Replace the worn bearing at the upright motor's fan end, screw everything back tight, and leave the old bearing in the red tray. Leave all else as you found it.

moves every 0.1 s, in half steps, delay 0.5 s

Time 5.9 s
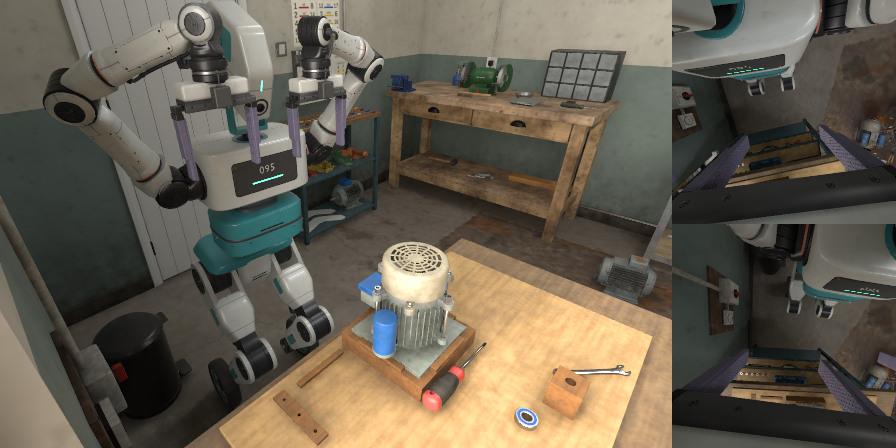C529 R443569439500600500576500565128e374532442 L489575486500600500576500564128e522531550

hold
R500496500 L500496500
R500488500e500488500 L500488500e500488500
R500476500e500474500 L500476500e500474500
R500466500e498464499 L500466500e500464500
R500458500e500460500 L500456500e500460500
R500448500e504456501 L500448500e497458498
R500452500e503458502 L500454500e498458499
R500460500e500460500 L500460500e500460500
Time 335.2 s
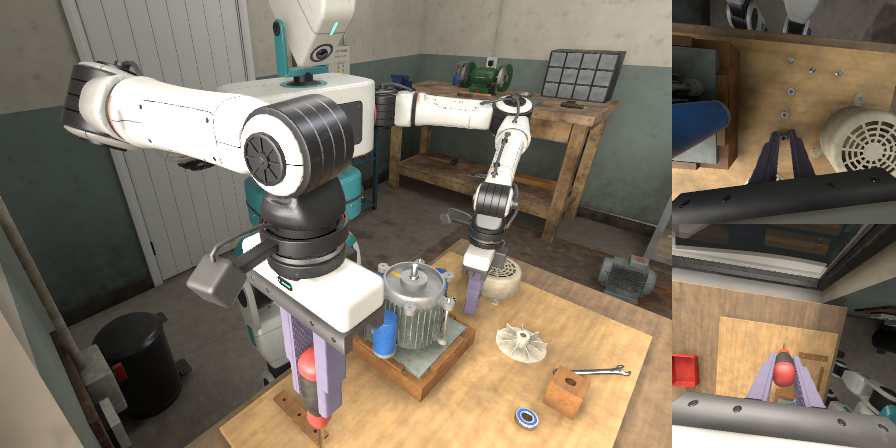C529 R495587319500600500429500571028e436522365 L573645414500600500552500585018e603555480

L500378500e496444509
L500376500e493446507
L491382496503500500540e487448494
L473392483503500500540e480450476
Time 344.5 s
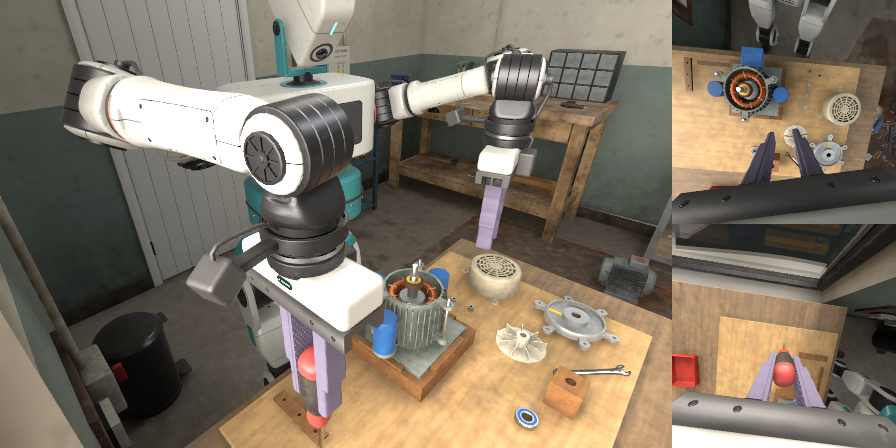C529 R495587319500600500429500571028e436522366 L558588394501600500552500585032e588528460

L496562499
L500550500
L500532500
L500522500
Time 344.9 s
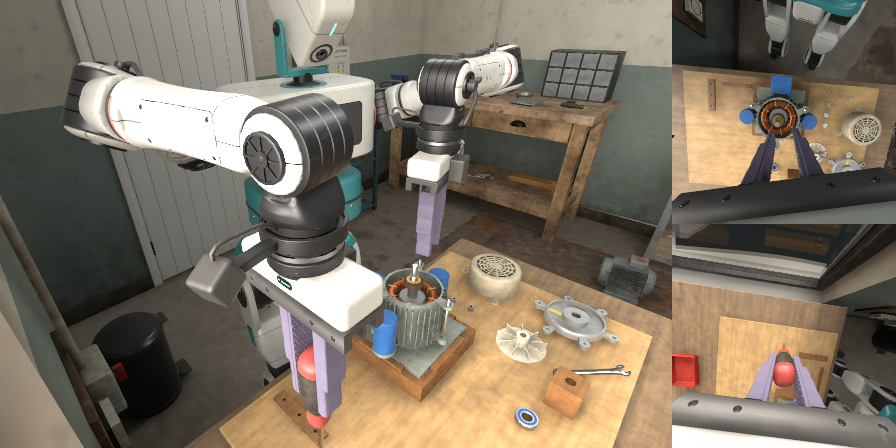C529 R495587319500600500429500571028e436522366 L536591391501600500552500585032e580528451

L502518501
L502512501500500500492
Le498496499
hold
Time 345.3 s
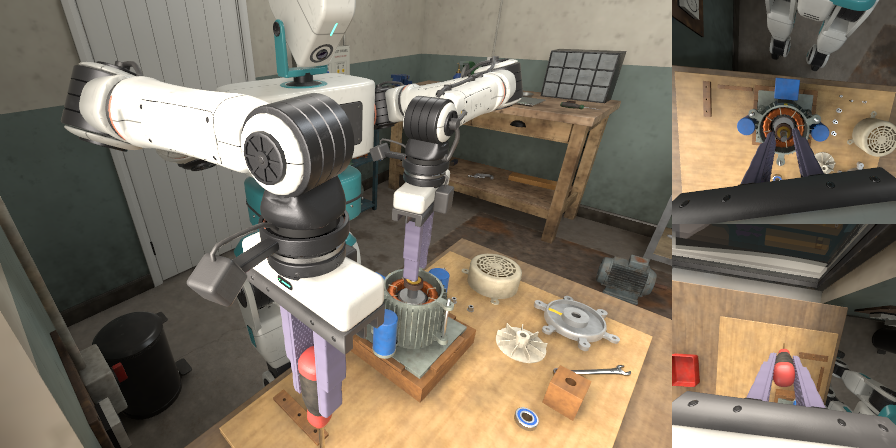C529 R495587319500600500429500571028e436522366 L534603391500600500552500585032e581533450

hold
hold
hold
L502492501
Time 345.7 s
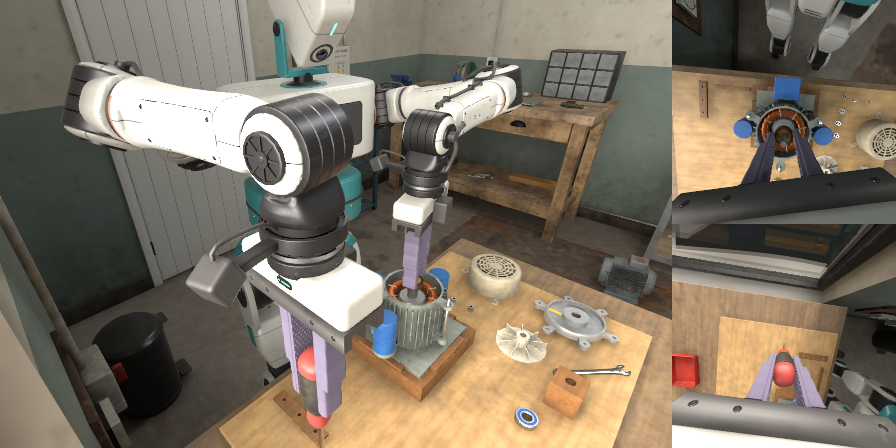C529 R495587319500600500429500571028e436522366 L534606391500600500552500585032e581534450

L502476501
L500454500
L502442501
L505446503
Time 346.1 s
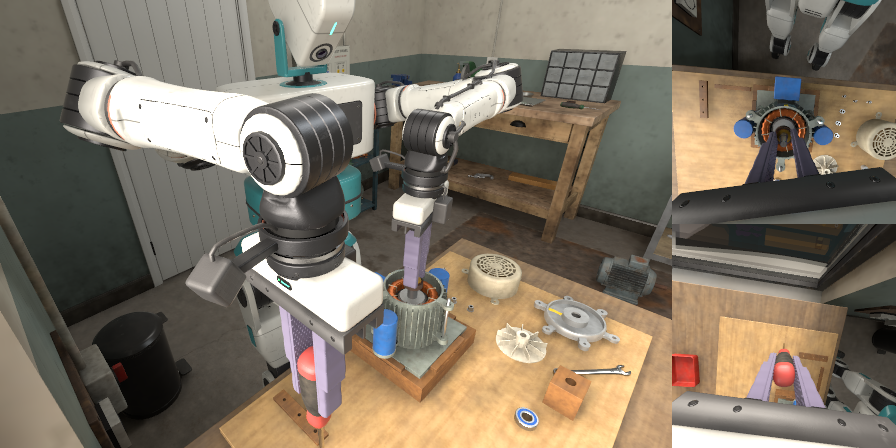C529 R495587319500600500429500571028e436522365 L534606390500600500552500585025e581534450

L518456505
L548474519e526486533
L577490532e545496551
L596500541e554508562
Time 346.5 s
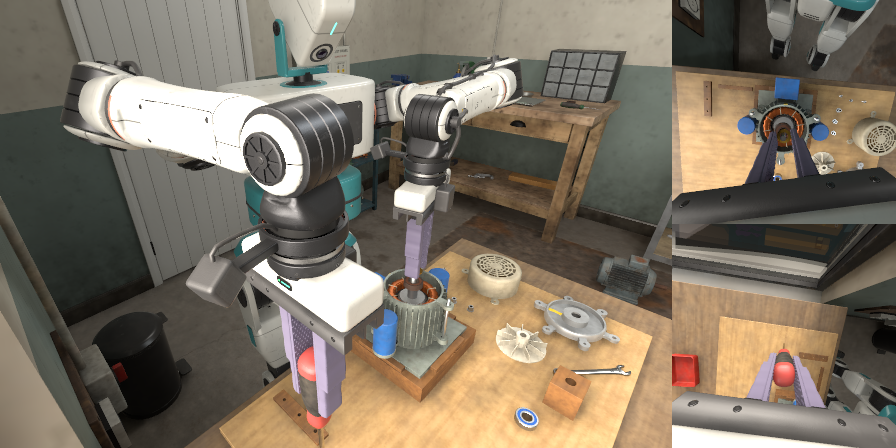C529 R495587319500600500429500571028e436522365 L535597391500600500552500585025e580530451

L605502542e554512570
L608500544e548512570
L607502546e543514571
L601518541e536520564
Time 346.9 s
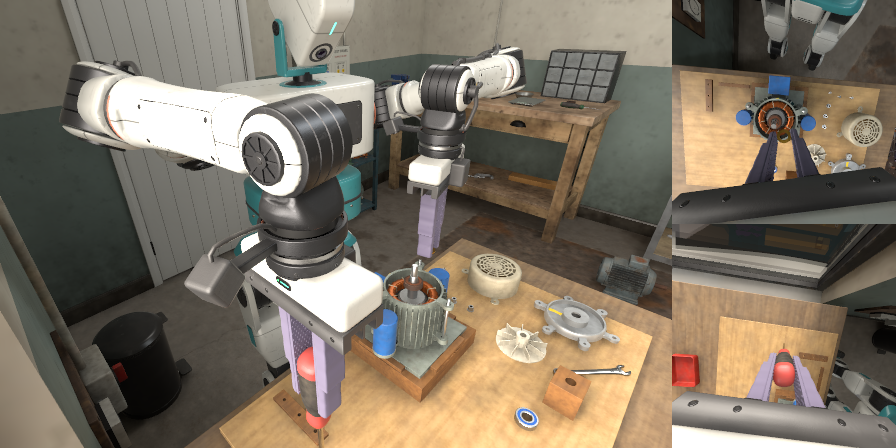C529 R495587319500600500429500571028e436522365 L545591395500600500552500585025e586528458

L590540536e530526555
L563570525e522534538
L534596514
L514610505
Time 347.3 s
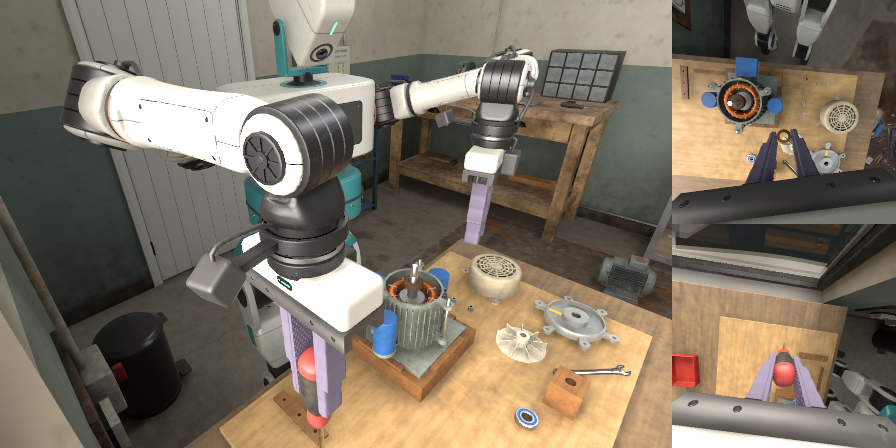C529 R495587319500600500429500571028e436522365 L568591404499600500552501585025e597531474

L504614501
L500616500e502546490
L498616499e501544491
L498604499e500544490
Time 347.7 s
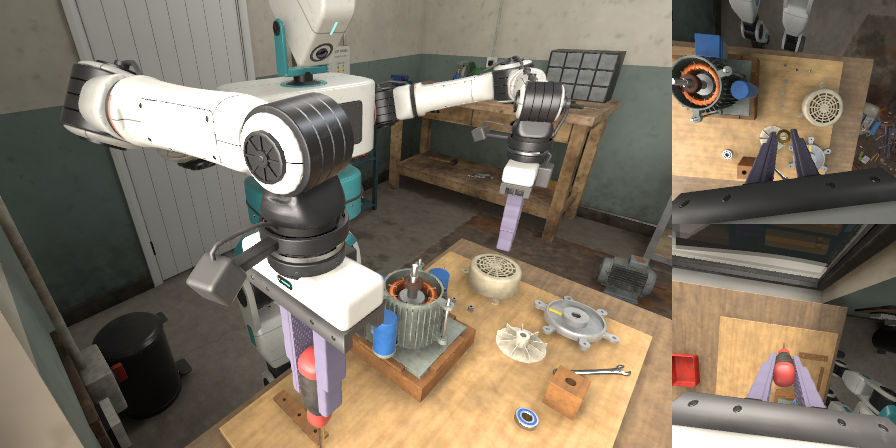C529 R495587319500600500429500571028e436522365 L583606410499600500552500585025e603538483

L500588500e496538488
L500560500
L500532500
L500514500
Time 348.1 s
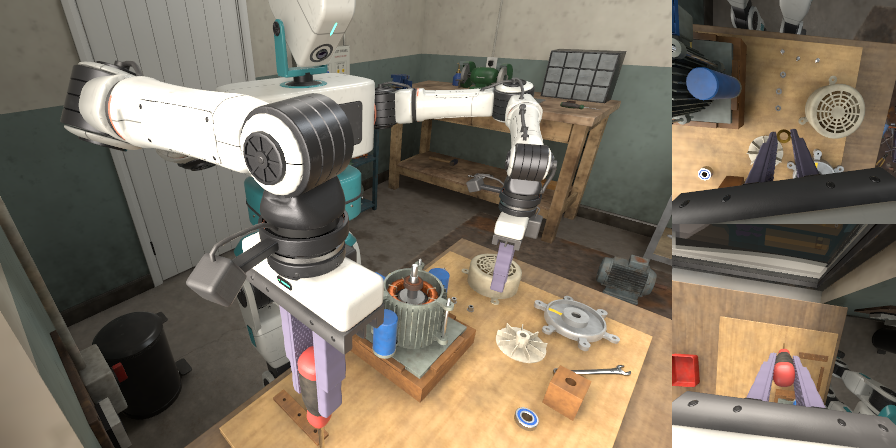C529 R495587319500600500429500571028e436522365 L583632410500600500552500585025e603549481

hold
hold
L500504500500500500507
hold
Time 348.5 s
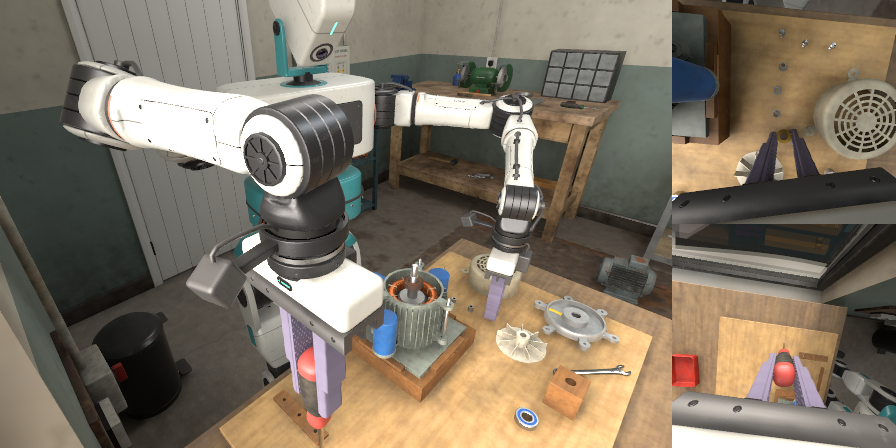C529 R495587318500600500429500571028e436522365 L583646410500600500552500585025e603556479

hold
hold
L500502503
L500490503
L502474501
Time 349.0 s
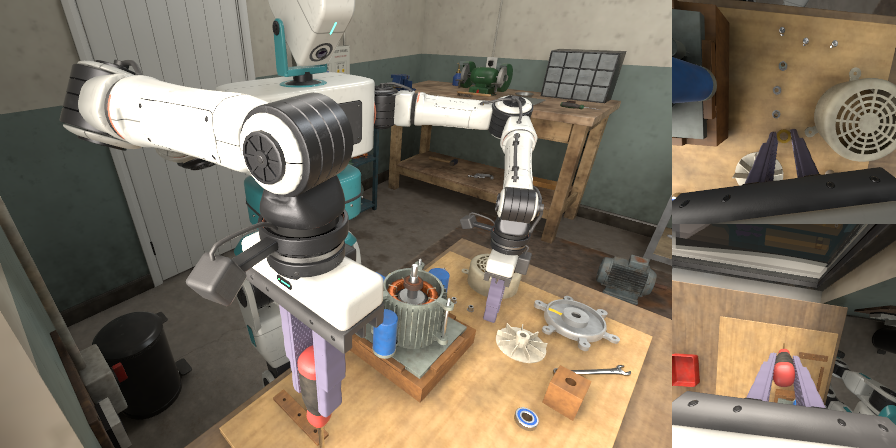C529 R495587319500600500429500571028e436522365 L583646410500600500552500585025e603556479

L500442497494510501500
L498416496488524504500
L501396496483534503500e511458547
L498382496480540501500e509454550
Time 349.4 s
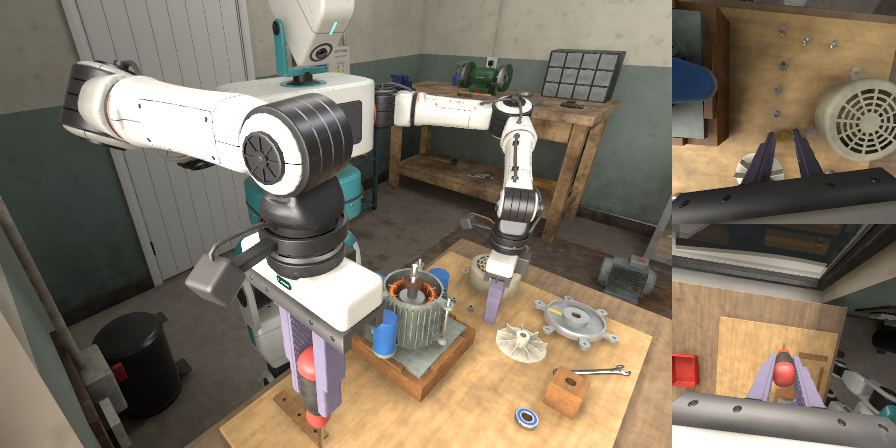C529 R495587319500600500429500571028e436522365 L583646410500600500552500585032e603555479

L497376493478542499500e506460551
L495378494478542499516e503468544
L481386489478544497500e500470534
L461400480475546494500
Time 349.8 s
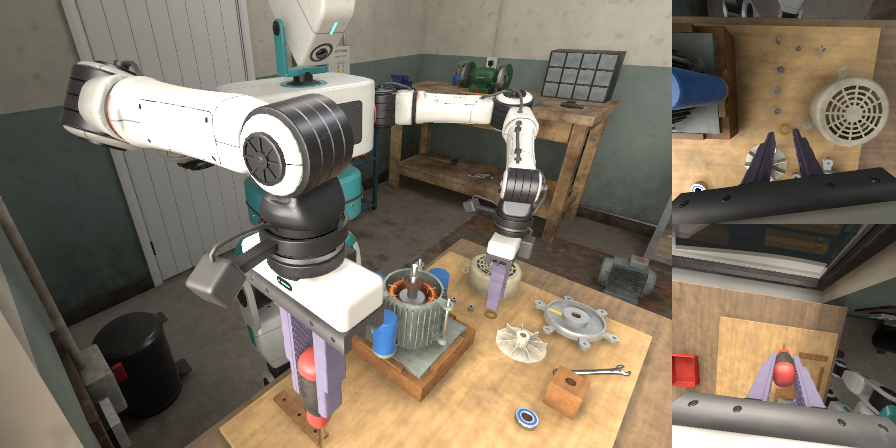C529 R495587319500600500429500571028e436522365 L583632410498600494562506578032e605549486

L430430468474546492500
R502496504 L404462459472546490500
R518484527500492500500 L387484455474542489500
R534470553500486500500 L383494455474538489500e490490451
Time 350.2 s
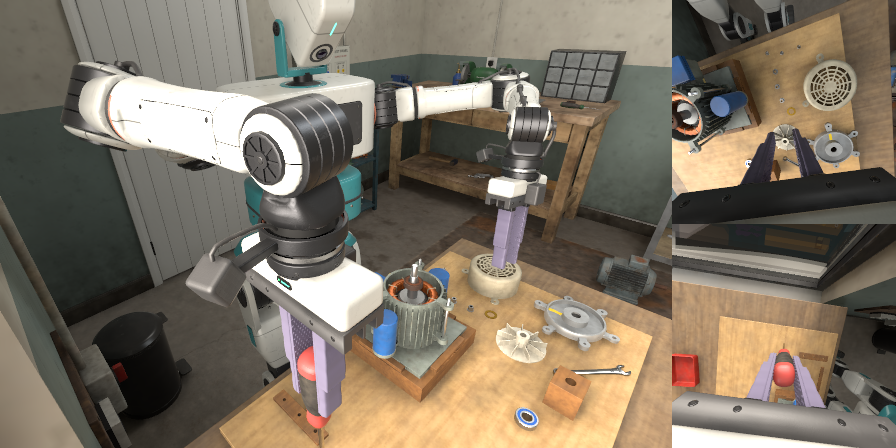C529 R495587319500600500429500571028e436522365 L582604408494597477584517552032e606541496

R546458574500480500500 L385496456475538487500e486486444
R553452588500478500500 L389498456475536487500
R556450591500476500500 L412510465476530488500
R556450591502476501500 L440522478481524489500
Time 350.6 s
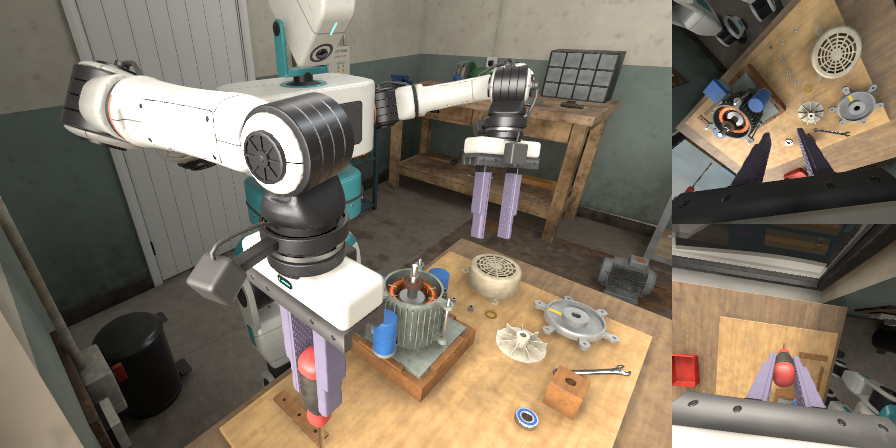C529 R495587320500600500429500570028e436521366 L565591401490592461597517516048e605539492

R556450591503476500500 L471540489487516494500
R555450592501476498500 L492552497492510497500
R556450591501476498500 L501554498
R556450591500478500500 L503546500e501518498
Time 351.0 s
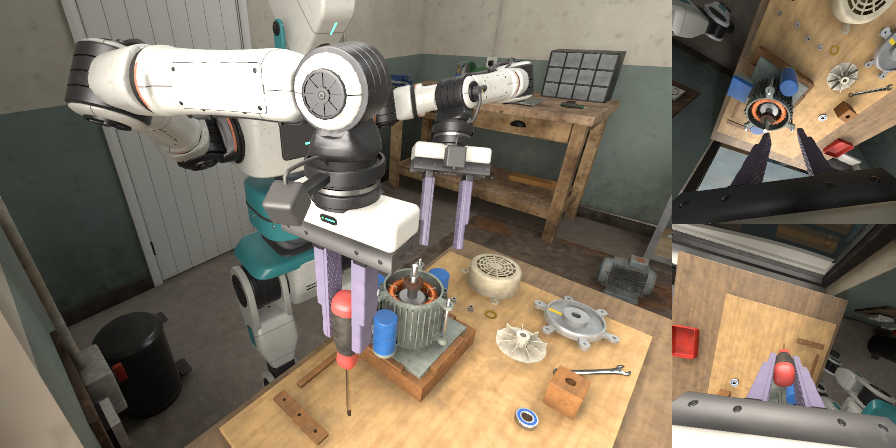C529 R506577337500600499419500558028e439514370 L540591391486584447599507486048e601537479

R553454588500480500500 L502534501
R547464587500482500500e542476537 L499522502
R538480575501486498500e531480532 L500512500
R526496564 L500504500
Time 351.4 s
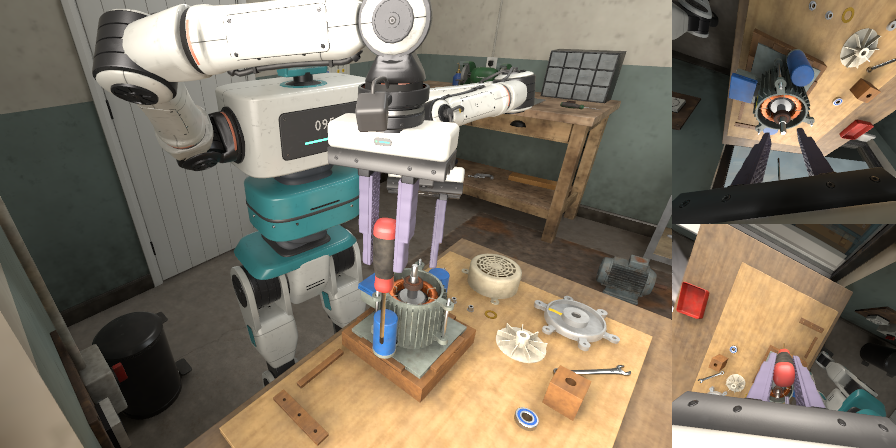C529 R519566357500600500409500542028e447508376 L534600389484580442597500474048e602543477

R517506559
R514510554
R510514539
R505516521
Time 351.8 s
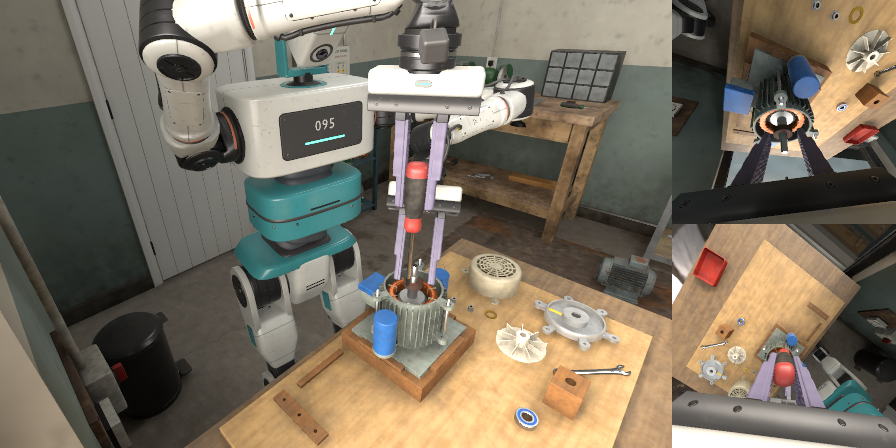C529 R530557376500600500404500527028e457503384 L534607389484580442597500474048e602545477

R503516507
R502518501
R500518500
R498514499
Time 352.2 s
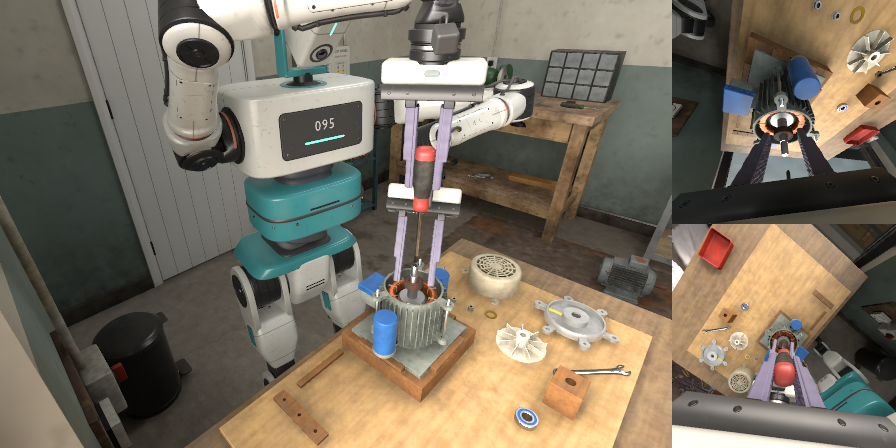C529 R534558389500600500403500526028e459501386 L534607389484580442597501474048e602545477

R498516499
R501516498500498503500
hold
hold
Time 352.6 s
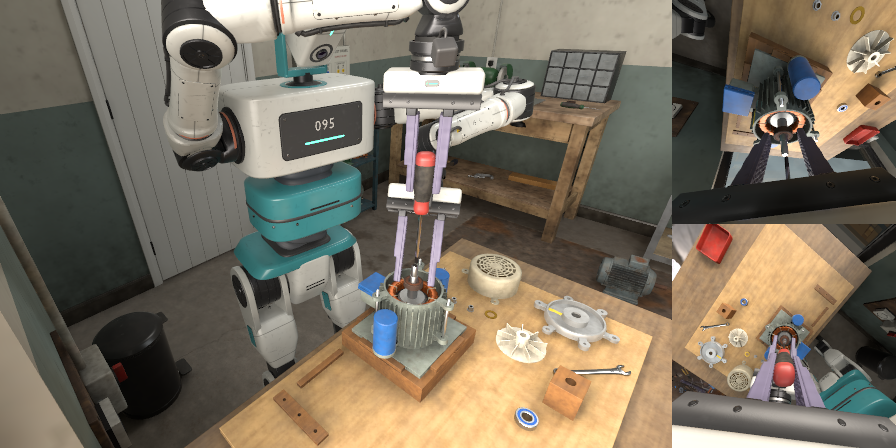C529 R534562390501600500403500526029e459502386 L534607389484580442597501474048e602545477

L501500498500500500460
L501500498500500500460
L501500498500500500460
hold
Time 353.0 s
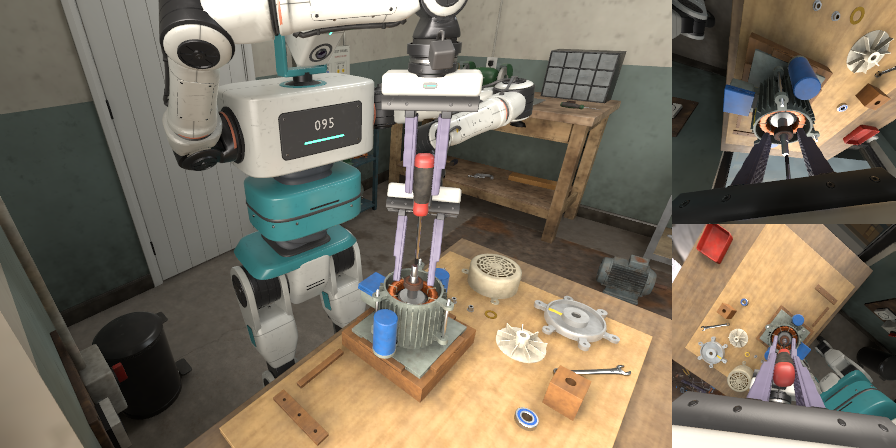C529 R534562390501600500403501526028e459502386 L534607389484580442597500474048e602545477

L501500498500500500460
L501502498500500500490
L501502498500500500490
L501502498500500500490
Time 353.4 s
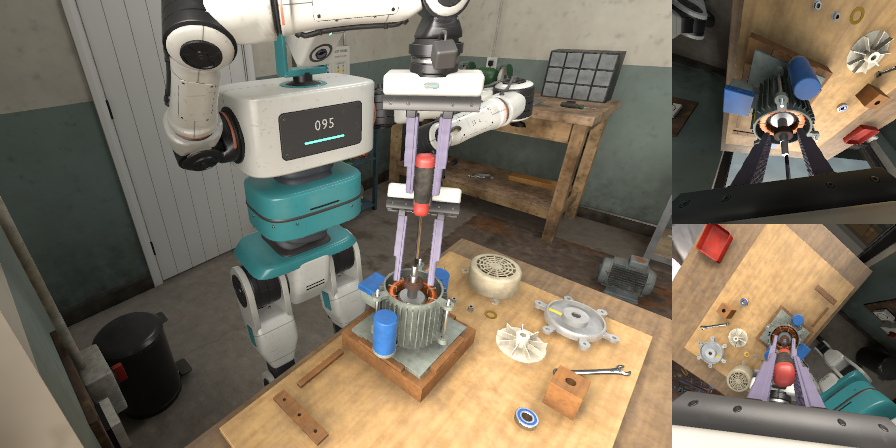C529 R534562391501600500403501526028e459502386 L534607389484580442597500474047e602546477

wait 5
L501496498
L501492498
L501486498
L501480498
L501478498
L501478498
L501480498
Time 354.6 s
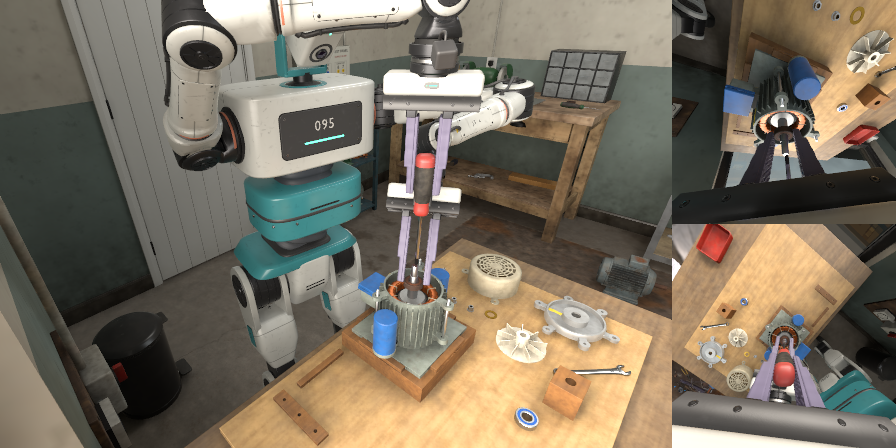C529 R534562390501600500403500526028e459502386 L534607389484580442597500474034e602545477

L500474500
L500476500497500500500
L502482501
L502494504
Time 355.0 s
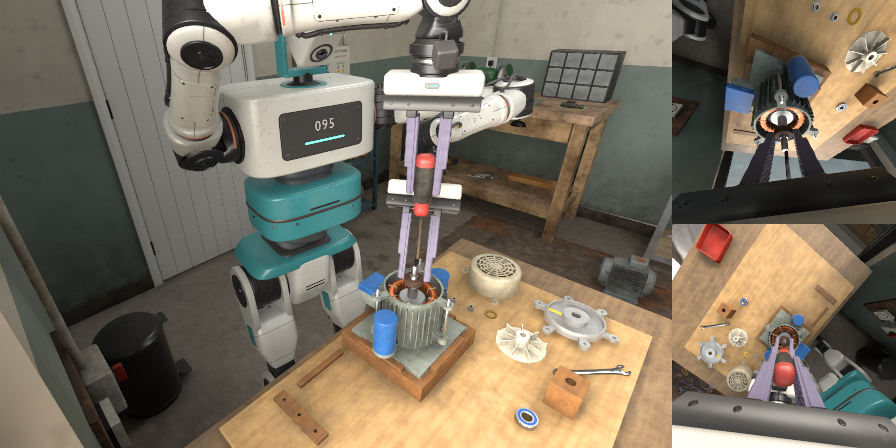C529 R534562390500600500403500526028e459502386 L534604389484580443597500474034e601544477

L500494500
L500498500
hold
hold
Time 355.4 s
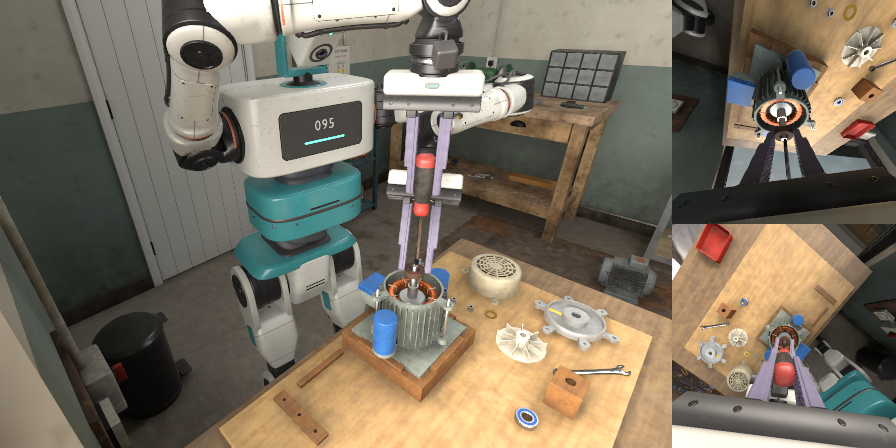C529 R534562391501600500403501526028e459502386 L534599389484579441597500474034e602542478

R498504499
R500494497
R499480492 L500500500
R494470484
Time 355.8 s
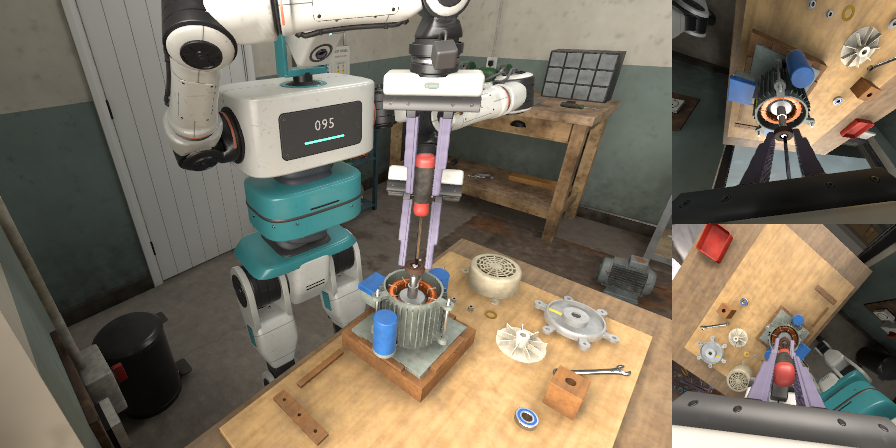C529 R534562391501600500403501526028e459502386 L534598389484579441597500474034e602542478

R486476454
R477486428500498500500
R460494435500490500500
R441494459498480499500 L500498500
R417494493498464499500 L499486502
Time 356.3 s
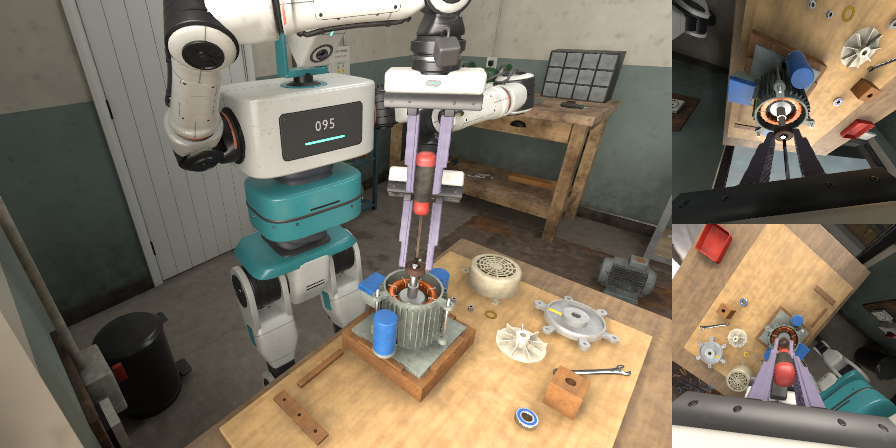C529 R534559389500600500403500525028e459502386 L534598389484580442597500474034e602542478

R399494519500452500500 L500472500
R391496531502446501500 L500460500
R388496534502444501500 L500450500
R388496534500444503500e401516492 L500450500
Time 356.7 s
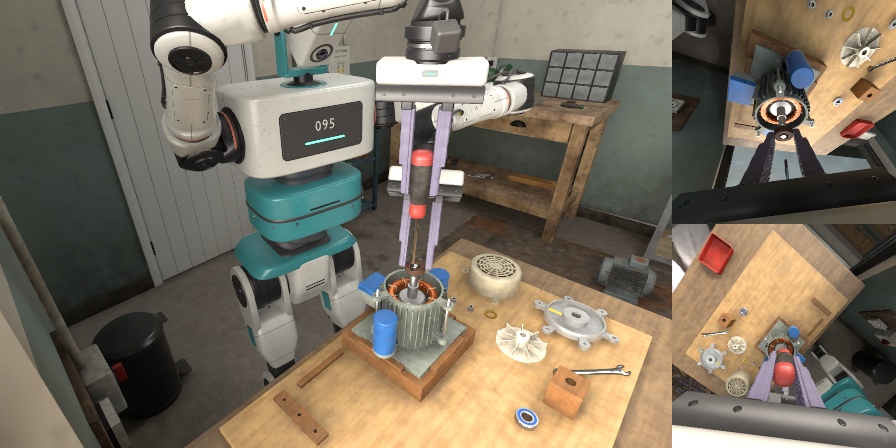C529 R527557376500600500402500520028e451503381 L534599389484580442597500474034e602541478

R389494532500446503500e406518498 L498452499
R404496528500454503500 L500472500
R426498522502464501500 L500492500
R459498513503480502500
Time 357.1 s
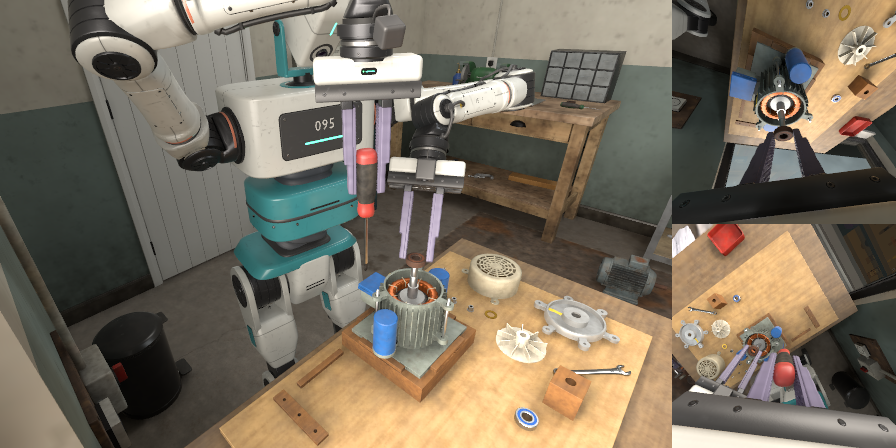C529 R505555380501600500401501483028e428505376 L534591389484580441597500474034e601538479

R487498505500494503500
hold
hold
hold
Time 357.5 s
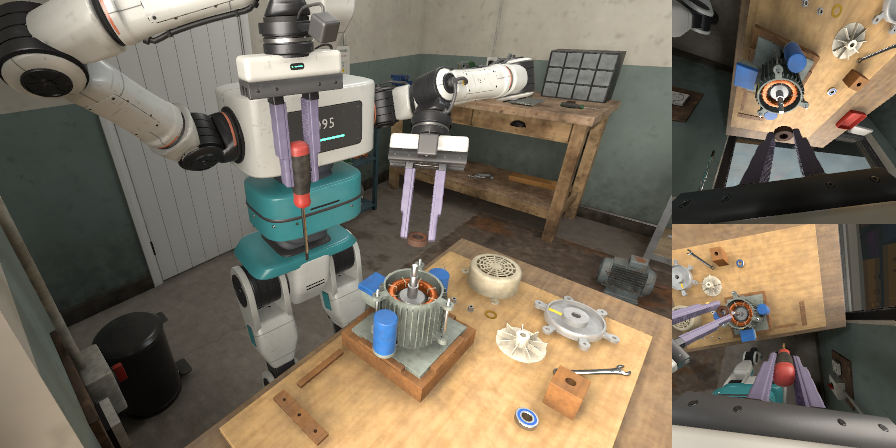C529 R483555387501600499415501448028e409510376 L534583389484580442597500474034e600534479

B500500495
B500500485
B500500474
R498500499 L498498499 B500500464
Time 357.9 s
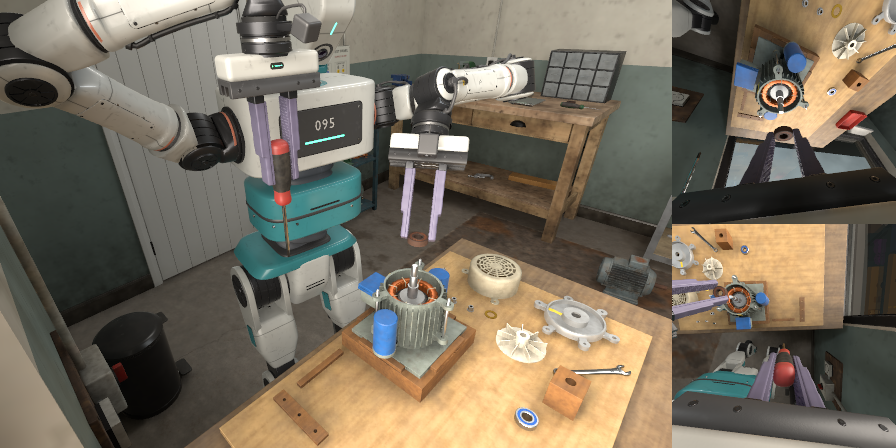C529 R479554388500600500418500443028e409510376 L534584389484580442597500474034e601535479

B500500455
L498500499 B500500447
B500500439
R497500501 B500500433
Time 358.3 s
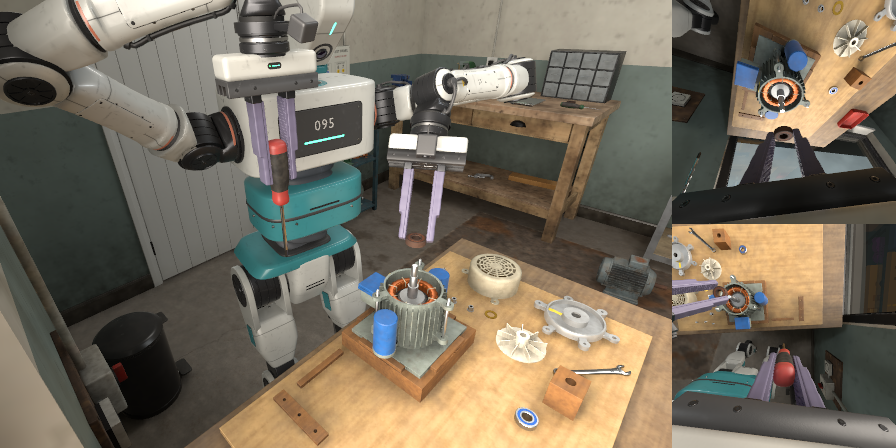C529 R477554388500600500416500446028e404510378 L531584388482580442596500471034e600535474

B500500429
B500500425
B500500423
B500500423
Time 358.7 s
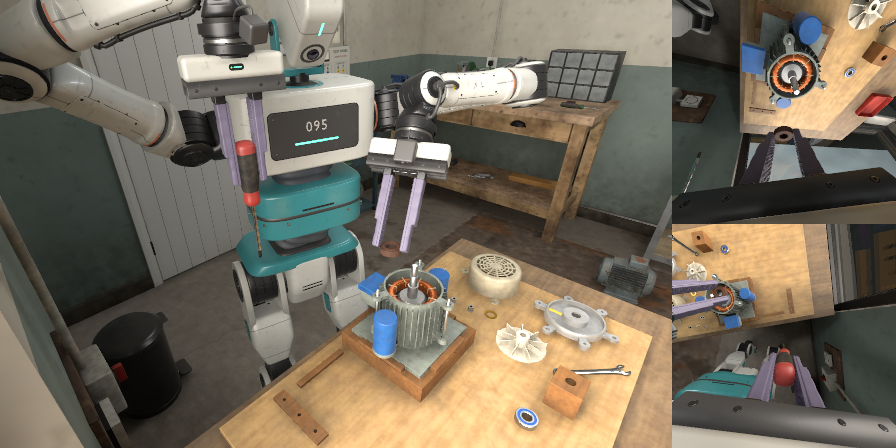C529 R463554388500600500409500459028e389510391 L517583380474580445591500457034e597534453

L498498500 B500500424
B500500426
L500500502 B500500429
B500500435
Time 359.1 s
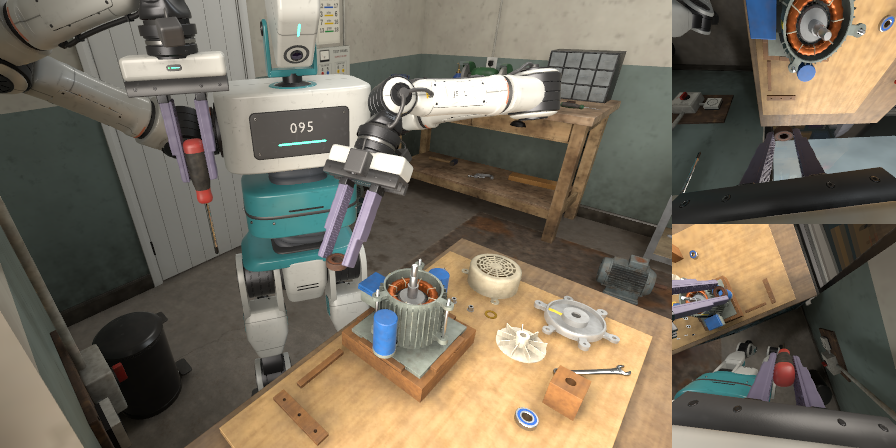C529 R442555393500600500402500481028e370510413 L493584373463580453579500438034e588534425

L502500500 B500500442
B500500449
B500500457
B500500467
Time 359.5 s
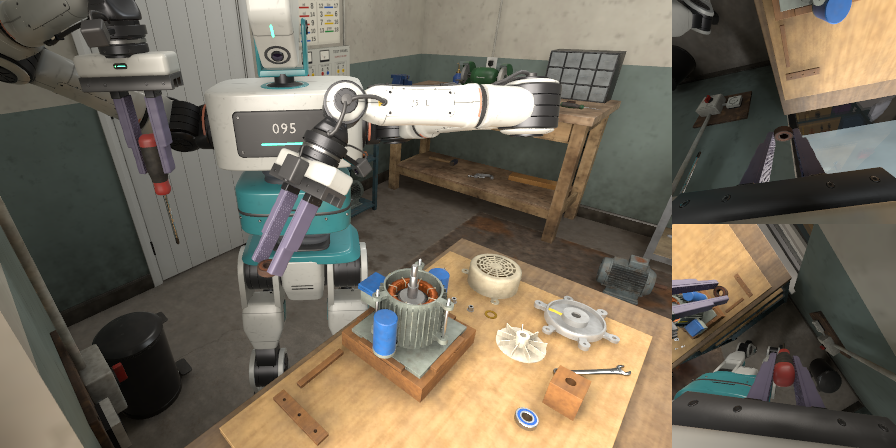C529 R422555403500600500400500504028e357510438 L467583371453580463562500422034e571534400

L502500500 B500500477
R501500498 B500500488
R503500497
L502500499
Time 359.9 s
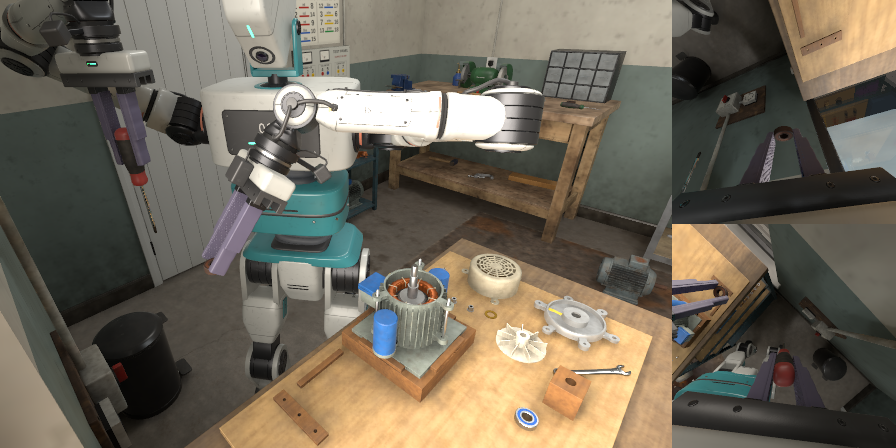C529 R409555413500600500402500521028e352510458 L448583374447580471548500412034e557534385

hold
hold
hold
L540506479501490498500
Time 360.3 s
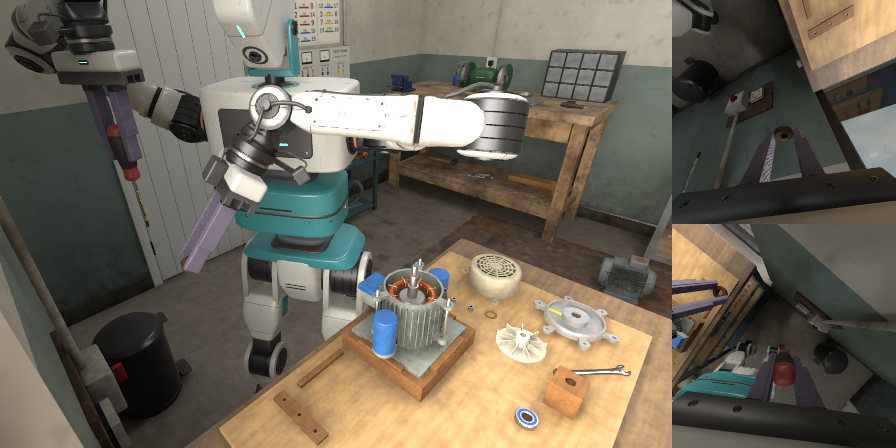C529 R405555416500600500404500527028e351510463 L442583375445580475542500409034e553535382

L579518456505482495500
L601530444507478494500
L606534438509474494500e574524536
L606532438507472494500e564522539
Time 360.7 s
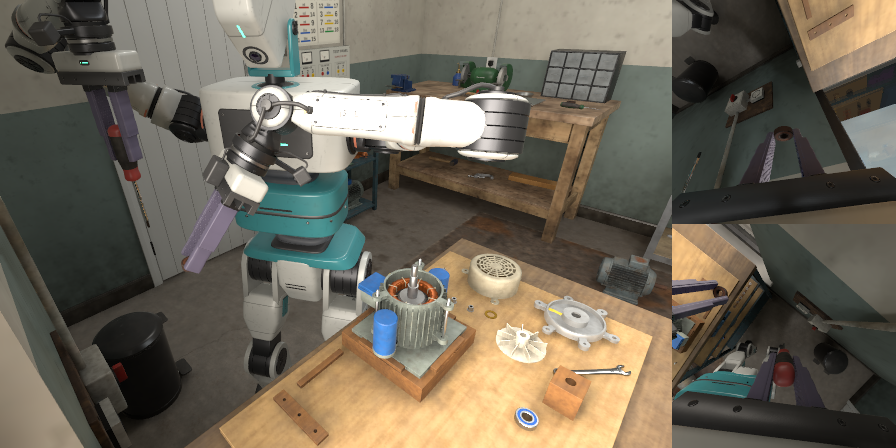C529 R406555416500600500404500527028e351510462 L442584375445580475542500409034e553535382

L606532438506472492500e560518540
L608534438504472493500e552518540
L608532438503472495500e548522541
L608532438503472495500e541522539
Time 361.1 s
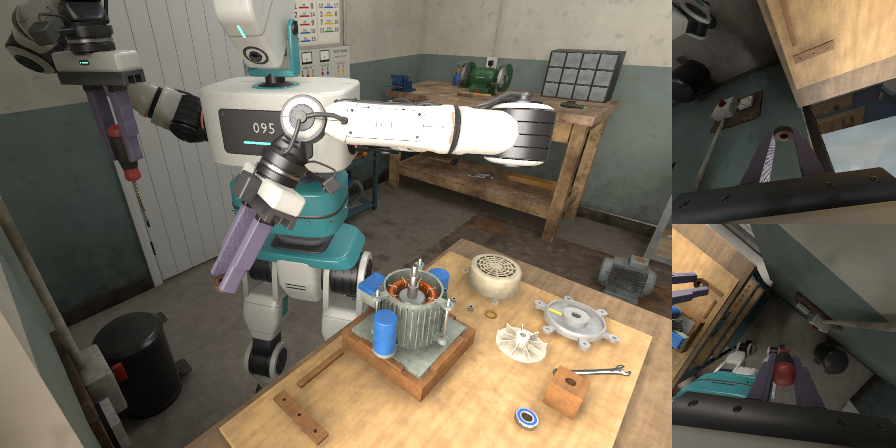C529 R406555416500600500404500527028e351510463 L462589364453583470557503418034e569540388

L608532438503472495500e535516536
L606532438501472496500e527514532
L606532438501472496500e522514527
L608532438501472496500e522510527
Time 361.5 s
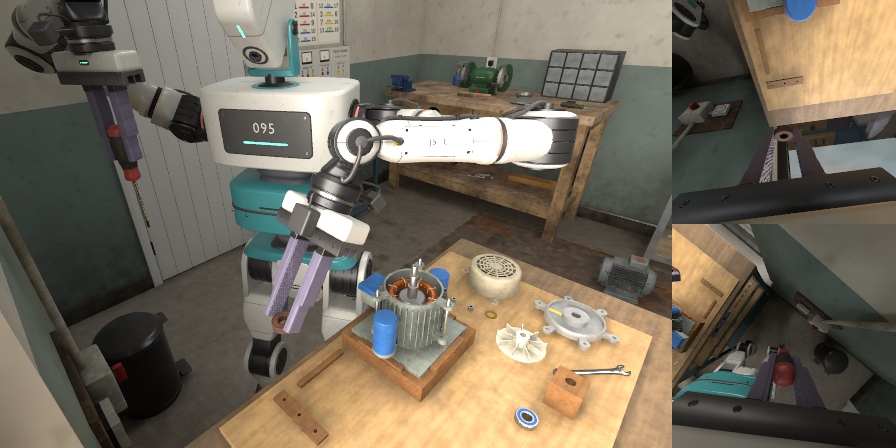C529 R406555416500600500404500527028e351510463 L486597350463586464573503432034e582545398

L608532438499472496500
L606530438497472497500
L606530438497472497500
L606530438496472499500
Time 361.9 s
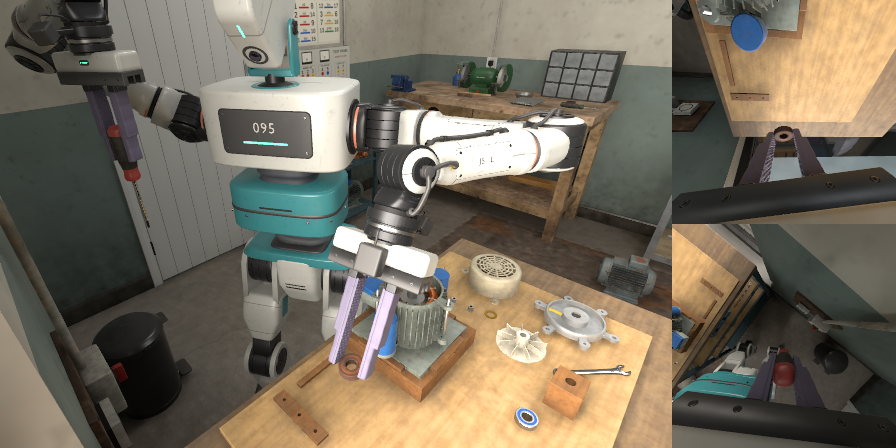C529 R406555416500600500404500527028e351510463 L510604336474588459586501449034e589548405

L608530438496472499500
L608530438495472497500
L606530438493472498500
L604530439494472500500e491504484
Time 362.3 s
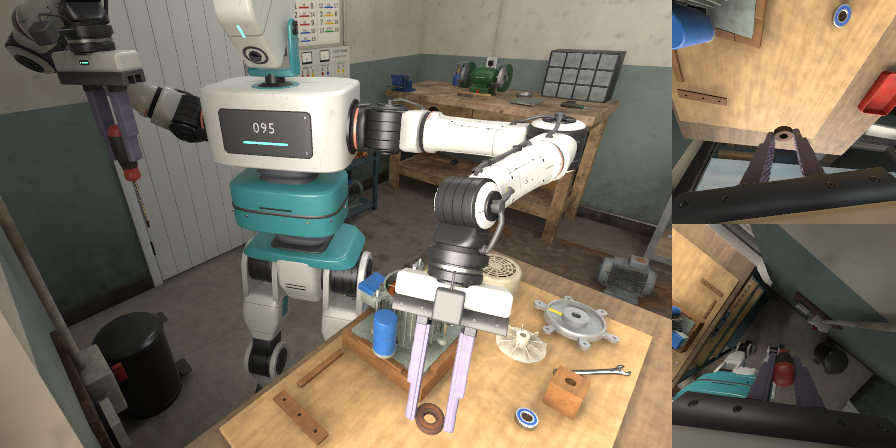C529 R406555416500600500404500527028e351510463 L533611322485588455595499468034e592551410

L606530438492474500500e486504477
L605530437491474498500e483508474
L603530437489472499500e476512465
L601528438490474501500
